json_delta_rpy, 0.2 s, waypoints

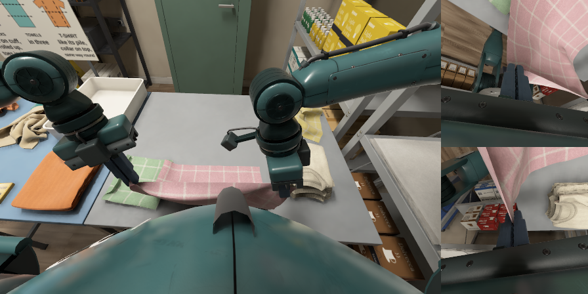R 274 -117 1007, -20 -28 -94, 98 -2 -20, 2. L 275 196 1024, -21 -27 -94, 38 -91 18, 2. Base. Head 3 51. Camera 105 4 1349, 63 3 -78, 5 -100 0

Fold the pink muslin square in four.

{"right": {"position": {"x": 0.0, "y": 0.0, "z": -0.1}, "rotation": {"roll": 0.0, "pitch": 0.1, "yaw": 0.0}, "grip": 0.00}, "left": {"position": {"x": 0.5, "y": 0.3, "z": -0.3}, "rotation": {"roll": 0.1, "pitch": 0.0, "yaw": 0.0}, "grip": 0.00}, "base": {"forward": 0.0, "left": 0.3, "turn_left": 0.0}}
